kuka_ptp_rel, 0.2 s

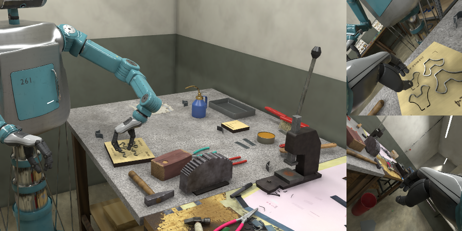R joints -3 51 -25 135 -7 -52 50, 426 -238 142, 47 1 -88, 87 19 46, 24, tips 15 27 125, 24 67 125, 7 66 125. L joints 58 35 -72 73 103 -82 -99, 415 169 47, -1 -4 -100, 62 78 -4, 23, tips 16 -26 124, 23 -65 125, 7 -65 125. Torso joints 409. Base. Camera 1326 -905 717, -50 79 -35, 84 54 2

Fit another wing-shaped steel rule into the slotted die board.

R: PTP_REL {A1 -0.01, A2 -0.05, A3 -0.04, A4 -0.10, A5 -0.06, A6 0.07, A7 0.00}
R: GRIP(23.4)
L: PTP_REL {A1 2.44, A2 3.60, A3 -0.35, A4 7.54, A5 0.51, A6 1.28, A7 3.90}
L: GRIP(24.2)
L: SET_thumb({thumb_x -0.1, thumb_y -1.0, thumb_z 0.0})
